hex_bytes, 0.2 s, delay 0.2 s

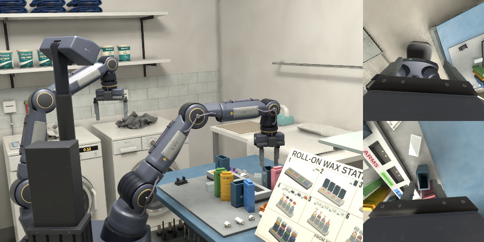R 329 499 1552, 0 100 0, 99 0 12, 46. L -311 310 1690, 0 100 0, 100 0 -6, 110. Base. Camera 622, -1 20 98, 100 4 0

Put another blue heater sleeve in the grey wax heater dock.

8007F78777FE81981C93D800800800800800800000800800800
